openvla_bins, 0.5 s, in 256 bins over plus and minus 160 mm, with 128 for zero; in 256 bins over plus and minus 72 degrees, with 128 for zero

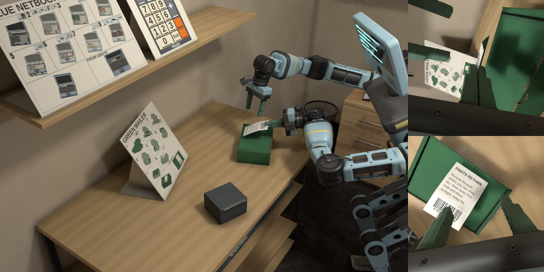R 221 -114 1789, -15 89 44, -57 -44 70, 69. L 278 -50 1775, -95 11 30, 25 83 49, 0. Base. Camera 1075, -2 -83 -55

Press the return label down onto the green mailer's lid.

113 167 136 123 128 136 54 129 148 145 128 129 128 0 128 128 128
